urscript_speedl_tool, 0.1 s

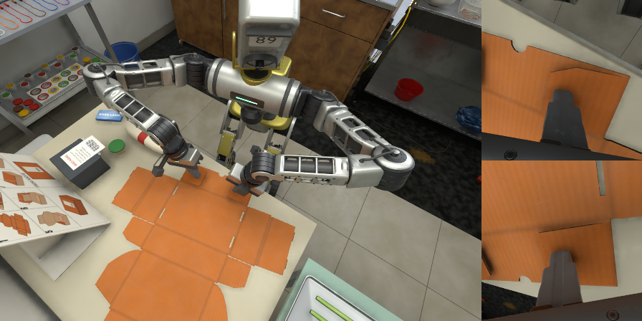R -129 704 360, 31 94 -12, -88 34 34, 0. L 7 704 309, -31 94 12, 87 34 -35, 0. Base. Camera 728, 3 86 51, 100 -3 0

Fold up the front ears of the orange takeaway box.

speedl(in_tool([0.076, -0.020, -0.154, -0.22, 0.01, -0.01]), a=5) # right
rq_move(255) # right
speedl(in_tool([-0.079, -0.016, -0.155, -0.25, -0.02, 0.01]), a=5) # left
rq_move(255) # left
set_base([0.000, 0.000, 0.00])
